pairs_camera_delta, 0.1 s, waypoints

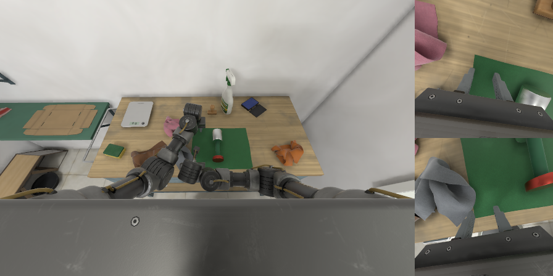R -66 145 720, -1 10 99, 100 -1 1, 43. L -66 -49 837, 0 36 93, 100 -1 0, 42. Base. Head 0 59. Camera 1574, 0 -52 -86

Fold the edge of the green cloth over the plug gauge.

R: position x=+2 y=+3 z=+3 | L: position x=+3 y=+2 z=+3 rotation rx=+0.7 ry=+0.0 rz=+0.0 | base forward=+0 left=+0 turn_left=+0.0
